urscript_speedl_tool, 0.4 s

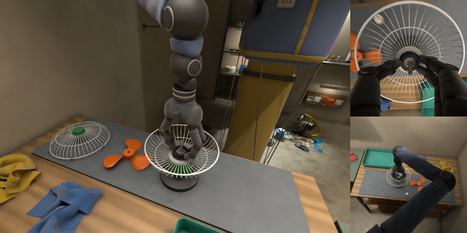R 31 354 395, 1 100 1, 88 0 -47, 39, tips 0 -30 176, 15 31 178, -15 31 178. Base. Camera 490, 2 51 86, 100 -4 0

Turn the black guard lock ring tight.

speedl(in_tool([0.003, 0.002, 0.001, 0.01, 0.01, 1.80]), a=5)
rq_move(215)
set_thumb([0.000, 0.000, 0.000])
set_index([0.000, 0.000, 0.000])
set_middle([0.000, 0.000, 0.000])
set_base([0.000, 0.000, 0.000])
